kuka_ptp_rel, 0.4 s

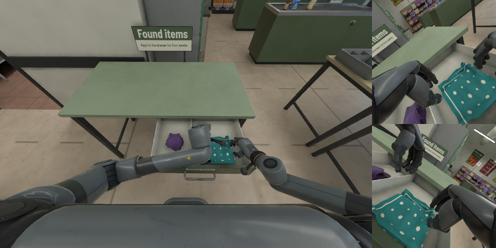R joints -16 83 -44 122 -48 -27 120, 399 -255 845, 27 15 -95, 95 12 29, 26, tips 17 25 123, 25 68 125, 6 68 125, -14 68 121. L joints 28 18 -69 109 0 -81 72, 442 -104 881, -2 -10 -99, -98 19 0, 26, tips 17 -25 124, 25 -68 125, 6 -68 125, -14 -68 121. Torso joints 710. Base. Head 0 54. Camera 123 -2 1454, 58 0 -81, 0 -100 0

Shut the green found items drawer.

R: PTP_REL {A1 -14.31, A2 -5.23, A3 7.65, A4 0.05, A5 -28.64, A6 -10.97, A7 16.72}
R: GRIP(26.3)
L: PTP_REL {A1 -4.48, A2 14.29, A3 7.17, A4 11.57, A5 5.62, A6 2.92, A7 -5.14}
L: GRIP(26.4)
SET_torso({t1 -1.7})
